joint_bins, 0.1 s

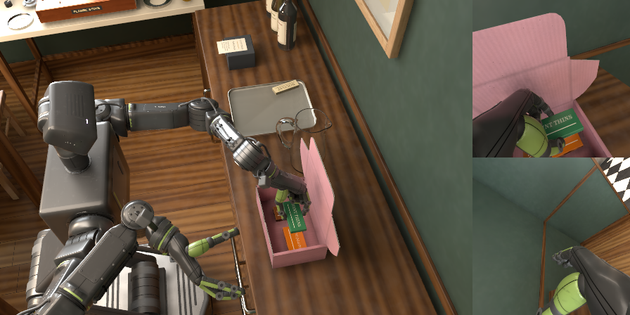R joints 16 123 24 141 -113 89 14, 388 -369 395, 100 -3 -9, -6 -94 -33, 96, tips 15 -12 123, 21 106 124, 4 106 125, -13 107 122, -28 104 102. L joints 83 2 -67 78 47 -78 81, 570 -141 146, 2 -42 -91, -100 -4 0, 26, tips 16 -17 124, 15 -72 125, 6 -45 64, -10 -43 57, -22 -42 52. Torso joints 374. Base. Camera 384 -753 1243, 4 60 -80, 99 -14 -6

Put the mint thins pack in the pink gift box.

128 128 128 128 128 128 128 255 128 128 128 128 128 128 128 128 128 128 128 128 128 128 128 128 127 128 127 128 129 128 30 128 128 128 128 128 128 128 128 127 128 128 128 128 128 128 128 128 128 128
